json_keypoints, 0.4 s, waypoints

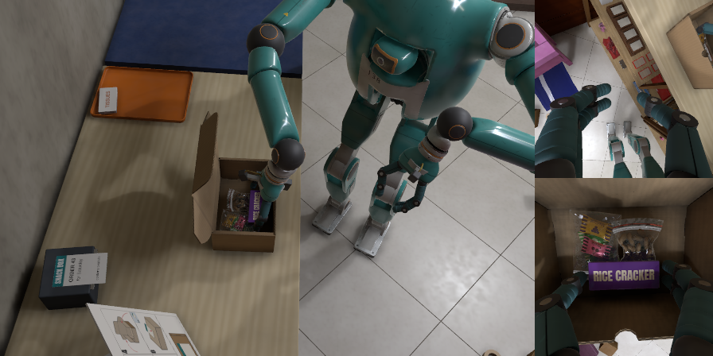R 615 -130 38, 10 -25 -96, -85 -52 5, 106, tips 0 -61 145, 12 60 147, -12 62 146. L 489 158 150, 41 -23 -88, -8 -97 21, 35, tips 0 27 145, 12 -25 146, -12 -26 146. Base. Camera 1248 238 1171, -51 -28 -81, -53 85 4
{"right": {"points": [602.8, -99.8, 153.2, 668.7, -97.4, 34.9, 561.6, -162.6, 40.6], "thumb": [0.0, -61.5, 145.3], "index": [11.5, 60.1, 146.6], "middle": [-11.5, 62.4, 146.4]}, "left": {"points": [439.6, 184.8, 256.6, 486.5, 130.9, 156.3, 490.6, 184.8, 144.5], "thumb": [0.0, 26.9, 145.4], "index": [11.5, -25.4, 146.3], "middle": [-11.5, -25.6, 146.5]}, "base": [0.0, 0.0, 0.000]}

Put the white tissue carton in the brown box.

{"right": {"points": [596.3, -87.3, 176.9, 666.8, -95.2, 61.6, 559.8, -159.6, 68.5], "thumb": [0.0, -61.5, 145.2], "index": [11.5, 60.2, 146.1], "middle": [-11.5, 60.4, 146.4]}, "left": {"points": [439.6, 184.8, 256.5, 486.5, 130.8, 156.2, 490.6, 184.8, 144.4], "thumb": [0.0, 27.2, 145.4], "index": [11.5, -25.4, 146.2], "middle": [-11.5, -25.7, 146.4]}, "base": [0.1, 0.2, 0.000]}
